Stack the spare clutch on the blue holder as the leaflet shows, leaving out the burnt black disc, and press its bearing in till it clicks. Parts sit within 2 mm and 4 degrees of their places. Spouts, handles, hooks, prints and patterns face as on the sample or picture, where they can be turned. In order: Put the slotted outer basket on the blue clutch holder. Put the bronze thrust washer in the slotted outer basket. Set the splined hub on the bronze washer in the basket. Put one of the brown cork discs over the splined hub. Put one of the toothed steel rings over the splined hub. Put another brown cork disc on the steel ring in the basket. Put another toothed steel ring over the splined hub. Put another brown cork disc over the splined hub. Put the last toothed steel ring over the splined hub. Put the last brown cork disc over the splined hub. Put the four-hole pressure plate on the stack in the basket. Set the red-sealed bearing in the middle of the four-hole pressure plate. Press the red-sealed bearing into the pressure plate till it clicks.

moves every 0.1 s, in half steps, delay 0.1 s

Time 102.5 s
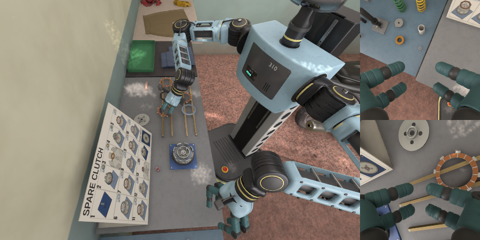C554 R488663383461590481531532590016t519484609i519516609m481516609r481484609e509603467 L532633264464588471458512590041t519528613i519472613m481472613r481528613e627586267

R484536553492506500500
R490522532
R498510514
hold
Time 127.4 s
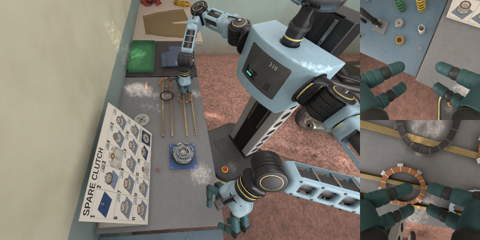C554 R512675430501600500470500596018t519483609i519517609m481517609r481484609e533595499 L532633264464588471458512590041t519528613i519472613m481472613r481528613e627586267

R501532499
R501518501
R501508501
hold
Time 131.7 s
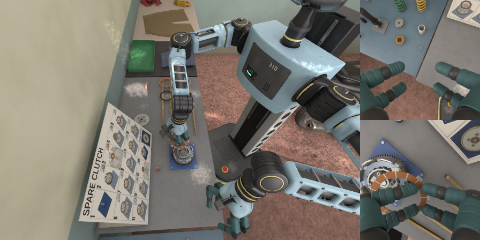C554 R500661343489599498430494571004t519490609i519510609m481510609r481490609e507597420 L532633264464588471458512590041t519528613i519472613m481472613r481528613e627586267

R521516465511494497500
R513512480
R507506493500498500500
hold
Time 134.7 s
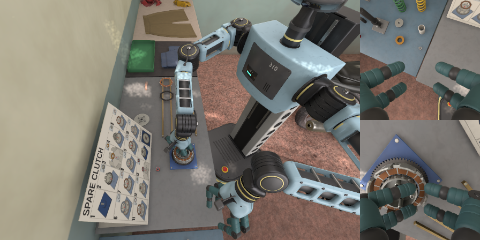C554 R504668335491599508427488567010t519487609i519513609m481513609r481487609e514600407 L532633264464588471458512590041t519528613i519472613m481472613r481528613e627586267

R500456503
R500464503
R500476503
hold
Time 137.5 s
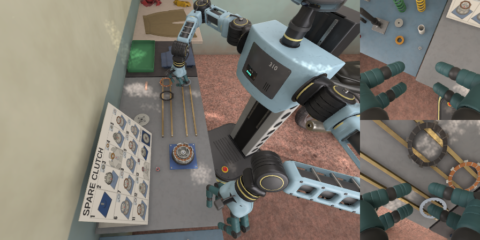C554 R504662436498600501434498575021t519481609i519519609m481519609r481482609e538591503 L532633264464588471458512590041t519528613i519472613m481472613r481528613e627586267

R528524606500502497500
R524524592500502497500
R519522574500502497500
R514520556
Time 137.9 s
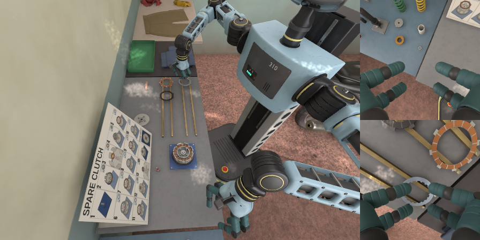C554 R509667456499600500435499576021t519481609i519519609m481519609r481482609e558589510 L532633264464588471458512590041t519528613i519472613m481472613r481528613e627586267

R510512534500502500500
hold
R502500504
hold
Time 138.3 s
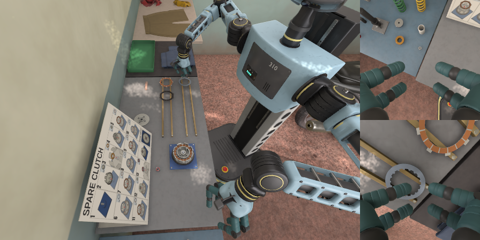C554 R511669463500600500436500577021t519481609i519519609m481519609r481482609e564587511 L532633264464588471458512590041t519528613i519472613m481472613r481528613e627586267

hold
hold
hold
R503498497
hold
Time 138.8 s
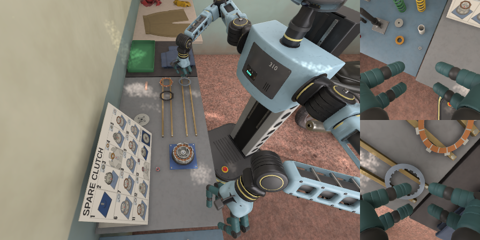C554 R510669463500600500436500577021t519481609i519519609m481519609r481482609e564587511 L532633264464588471458512590041t519528613i519472613m481472613r481528613e627586267

hold
hold
R503516500
R501532499500498500500
R501546499
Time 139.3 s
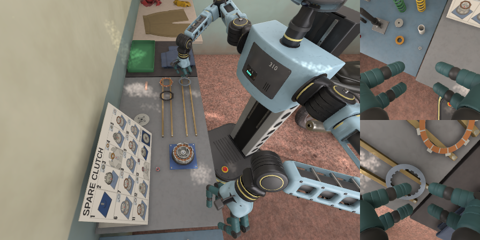C554 R511670463500600500436500577021t519481609i519519609m481519609r481482609e563587511 L532633264464588471458512590041t519528613i519472613m481472613r481528613e627586267

R501548499500498500500
R503542500
R501532501
R501518501
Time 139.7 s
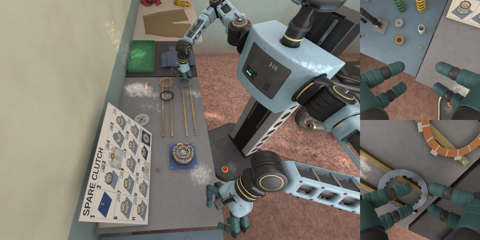C554 R511678462500600500435500576021t519481609i519519609m481519609r481482609e558588510 L531633264464588471458512590041t519528613i519472613m481472613r481528613e627586267

hold
hold
hold
Rt500504501i500495500m500496501r500505500
hold
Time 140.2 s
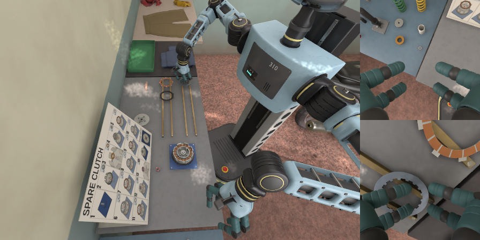C554 R511680462500600500435500576021t519482608i519519609m481519608r481482609e557588510 L532633264464588471458512590041t519528613i519472613m481472613r481528613e627586267

Rt500504501i500495500m500496501r500505500
Rt500505501i500495500m500495501r500505500
R501502501i500495500m500495500r500505500
Ri500497500m500495500r500505500
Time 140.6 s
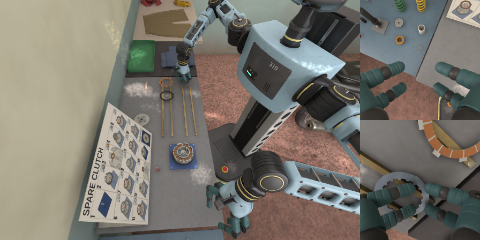C554 R511680462500600500435500576010t519487609i519513609m481514609r481487609e557588510 L532633264464588471458512590041t519528613i519472613m481472613r481528613e627586267

Rt500499500i500500499m500495500r500505500
Rm500494499r500506499
Rm500494499r500507499
Rm500494499
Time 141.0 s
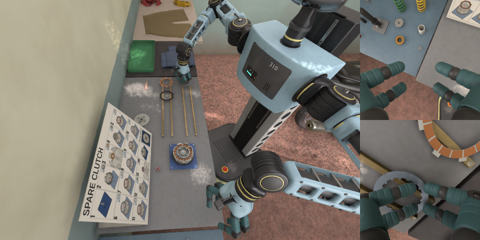C554 R511680462500600500435500576009t519487609i519513610m481512610r481489611e557588510 L532633264464588471458512590041t519528613i519472613m481472613r481528613e627586267

Rr500506498
Rm500493499
Rt500502499i500498499m500496497r500504496
Rt500504497i500494496m500493494r500508493
Rt500507495i500491494m500489491r500512490
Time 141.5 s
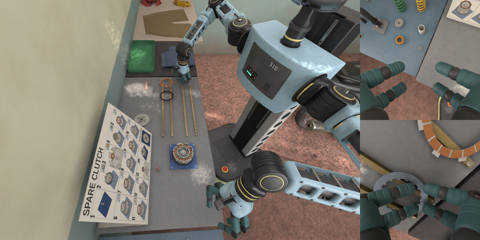C554 R511680462500600501435500576009t519486609i519512609m481511610r481491611e557588510 L532633264464588471458512590041t519528613i519472613m481472613r481528613e627586267

Ri500491494
Rr500511492
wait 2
R501482501
R499460501e524504506
R490426496e529502504
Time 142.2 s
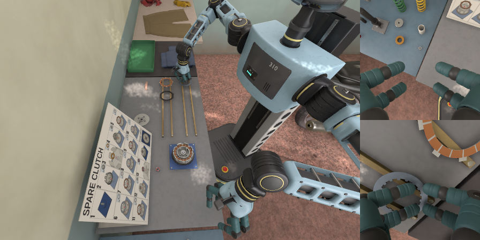C554 R511680462500600500435500576009t519486609i519512608m481511610r481492610e558588510 L532633264464588471458512590041t519528613i519472613m481472613r481528613e627586267

R481406491500500503500
R461404483503500514500
R441418476507500528500
R422448470507500539500
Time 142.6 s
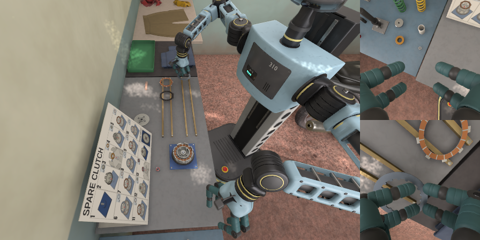C554 R507665461497600501435497576009t519486609i519512608m481511610r481492610e562588511 L532633264464588471458512590041t519528613i519472613m481472613r481528613e627586267

R413478464505498545500
R414500446501498544500
R422512426495498541500r500510493
R442512401489498536500
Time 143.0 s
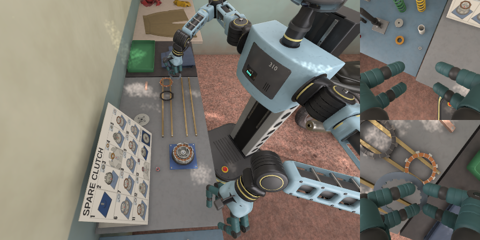C554 R491659455472596504438479575009t519486609i519512608m481511610r481492610e555589509 L532633264464588471458512590041t519528613i519472613m481472613r481528613e627586267

R463508383484496529500
R488504373481494518500
R502502370481494509500
R514498369479494502500e417514446
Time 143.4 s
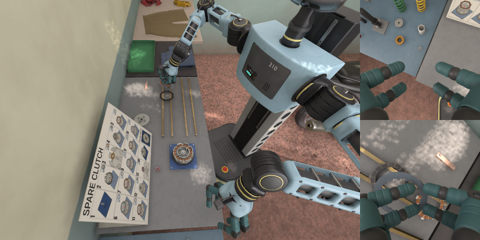C554 R483661435456590497441474576009t519486609i519512608m481511610r481492610e539592503 L531633264464588471458512590041t519528613i519472613m481472613r481528613e627586267

R521496370480494498500e419512437
R528494371480494495500e423508433
R532494372481494494500
R535494375481494494500
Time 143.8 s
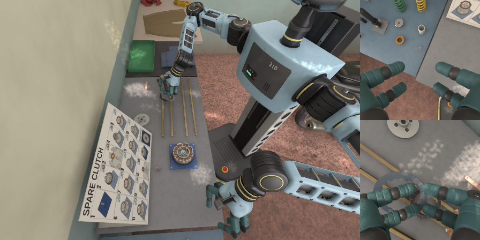C554 R485660411456589485438483577009t519486609i519512608m481511610r481492610e524594492 L532633264464588471458513590041t519528613i519472613m481472613r481528613e627586267

R535494375483494492500
R535496375484494491500
R535498375487496488500e447514401
R535500375494496483500i500491493e451508388
